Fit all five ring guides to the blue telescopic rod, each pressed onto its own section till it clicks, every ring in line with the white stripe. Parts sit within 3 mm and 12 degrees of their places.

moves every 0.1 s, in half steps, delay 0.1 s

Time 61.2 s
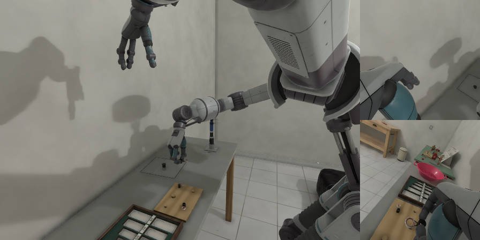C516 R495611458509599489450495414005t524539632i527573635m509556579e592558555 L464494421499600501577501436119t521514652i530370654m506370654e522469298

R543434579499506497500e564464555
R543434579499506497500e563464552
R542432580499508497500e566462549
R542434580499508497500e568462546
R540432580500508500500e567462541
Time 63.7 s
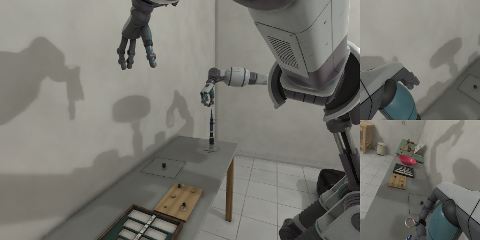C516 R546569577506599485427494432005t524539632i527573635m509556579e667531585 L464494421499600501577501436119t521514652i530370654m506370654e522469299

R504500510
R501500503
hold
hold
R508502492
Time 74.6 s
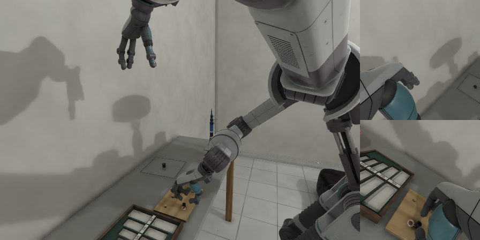C516 R499644424494600498409495542015t524534633i526583635m509554593e583592515 L464494421499600501577501436119t521514652i530370654m506370654e522469299

R491530507t500503499i500497499m500500499e504502502
R497520503t500502500i500498500m500500501e503502499
R500514500m500500499e503504499
R500508500t501504499i501496499m500500497
Rt500501500i500499500m500500501
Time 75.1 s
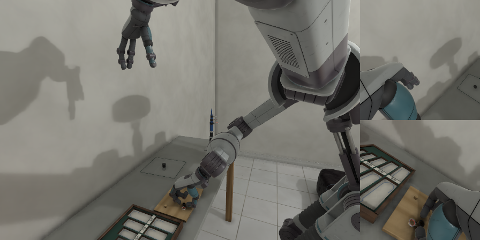C516 R497650425494600498409495542011t524536633i526580635m509554592e584593515 L464494421499600501577501436119t521514652i530370654m506370654e522469299

R500500500i500498500m500500501
Ri500500501m500500502
Rt499502501i500496501
Rt500504500
Rt500505500i501495500
Rt500504500i501495500
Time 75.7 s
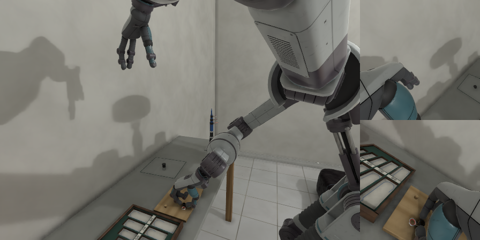C516 R497650425494600498409495542005t524540633i526575636m509554593e584593515 L464494421499600501577501436119t521514652i530370654m506370654e522469299

Rt500503500i501495500
Rt500499499i500499499
Rt501502498i501497497m500500498
Rt501506497i501494496m500499496
Rt501507497
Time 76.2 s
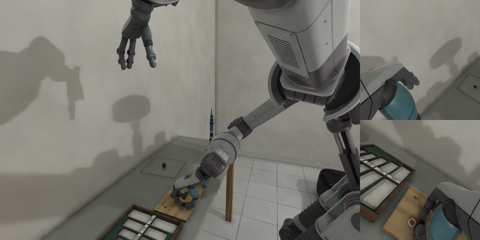C516 R497650425494600498409495542002t524541633i527572635m509554592e584593515 L464494421499600501577501436119t521514652i530370654m506370654e522469299

R500498500t501508497i501493497m500500496
R500492500m500500496
R500482500i501492497m500500496
R500472500m500500496
R500464500m500500496
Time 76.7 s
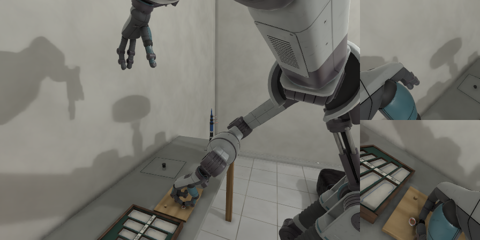C516 R497648425494600498409495542000t525542632i527572635m509554585e583593516 L464494421499600501577501436119t521514652i530370654m506370654e522469299

R500462500e490484504
R500466500m500500496e490484504
R498478499e492490503
hold
Rm500502499
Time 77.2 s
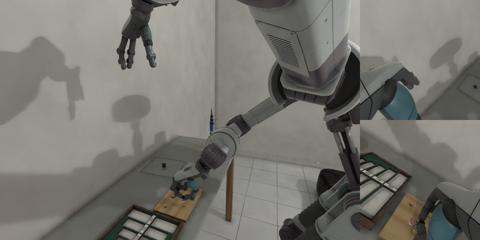C516 R497640425494600497409495542000t525542632i527572635m509554580e582590516 L464494421499600501577501436119t521514652i530370654m506370654e522469298

hold
R501500503
R504496510
R509488521500498500500
R512478540500494500500
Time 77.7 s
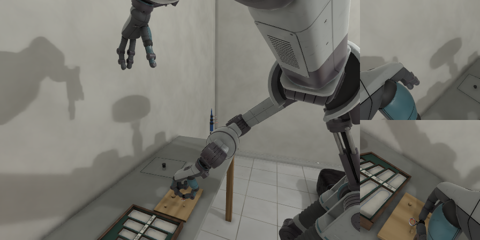C516 R497639427494600498409495542001t525542632i527572635m509556579e582590517 L464494421499600501577501436119t521514652i530370654m506370654e522469299

R517468557500492500500e523476564
R524460577500490500500e533464583
R528454588500486500500e542456596
R528450594500482500500e552452600
R528450594500480500500e559448598
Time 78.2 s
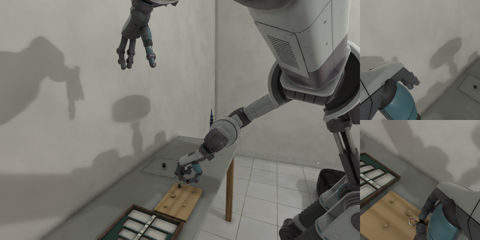C516 R504628447493600497405494531001t525542632i527572635m509556579e592581540 L464494421499600501577501436119t521514652i530370654m506370654e522469298

R528450594501480498500e564444596
R531450593499480497500e568438591
R531452593499478497500e573436589
R530450595500476500500e579432585
R530450595500476500500e582428578
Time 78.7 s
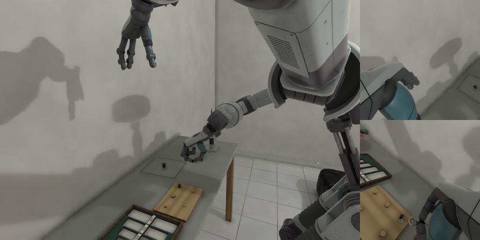C516 R512615471494600497401494512001t525542632i527572635m509556579e610565563 L464494421499600501577501436119t521514652i530370654m506370654e522469298

R528448594499476497500
R528450594499474497500
R528450594501474498500
R529450597500474500500e590422548
R530450595498474499500e589422541
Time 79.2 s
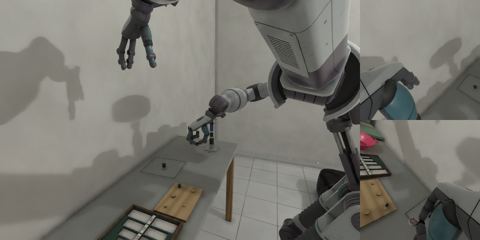C516 R519602495495600496401495489001t525542632i527572635m509556579e633546579 L464494421499600501577501436119t521514652i530370654m506370654e522469298

R529452597499474497500e586424534
R530452595499474497500e578430526
R527450596499474497500
R528452594499474497500
R527448596500474500500
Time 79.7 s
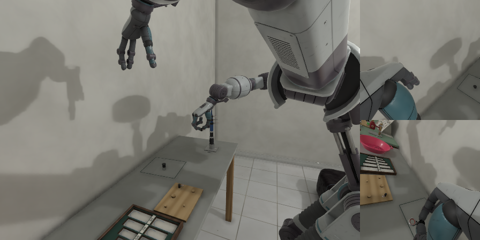C516 R526590516496600495405495469001t525542632i527572635m509556579e650532585 L464494421499600501577501436119t521514652i530370654m506370654e522469299

R530450595501474498500
R530452595501474498500
R530452595499476497500e541478500
R529456597499478497500e535482499
R528460598501478498500e529486499
